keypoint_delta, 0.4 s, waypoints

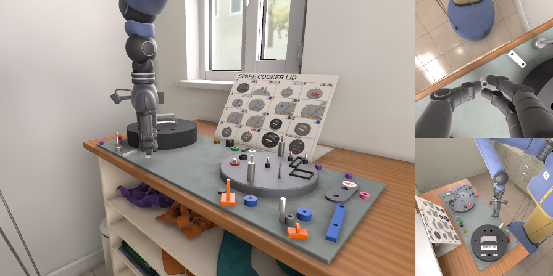R -169 221 696, -1 100 6, -22 -6 97, 2, tips 0 -15 175, 15 14 178, -15 5 176. Base. Camera 278, 0 27 96, 100 1 0

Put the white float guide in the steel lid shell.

R663481478494499510495499501t500505498i500492497m500500500 B500500500
